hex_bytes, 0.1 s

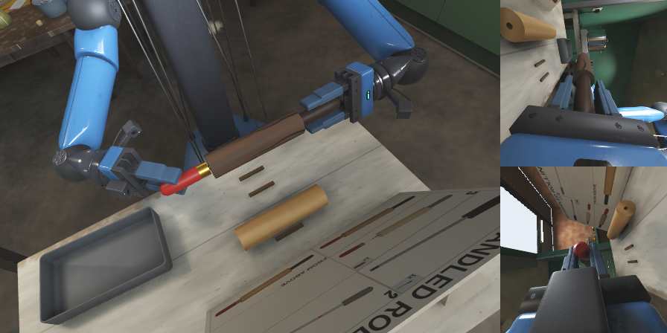R -187 408 252, 96 -3 -28, 3 100 0, 25. L 53 408 372, -88 0 -47, -12 -97 23, 42. Base. Camera 541, -12 83 55, 99 14 0

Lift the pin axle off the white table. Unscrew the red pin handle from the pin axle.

800800800800800800FFF806802801802806AAA8EA800800800
